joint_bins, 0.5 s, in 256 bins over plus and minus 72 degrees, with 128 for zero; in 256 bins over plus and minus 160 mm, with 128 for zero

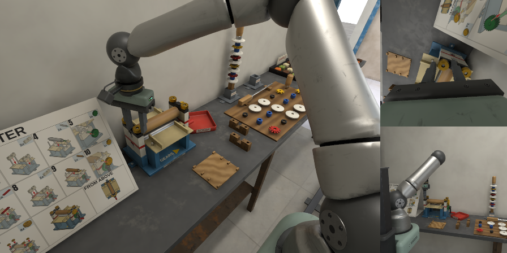R joints 39 50 67 98 -49 67 -75, 568 46 176, 0 0 -100, 89 45 0, 36. Torso joints 513. Base. Camera 111 284 569, 55 -56 -62, -70 -72 2

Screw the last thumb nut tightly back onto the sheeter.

128 128 128 128 128 128 127 0 128 128 128 128
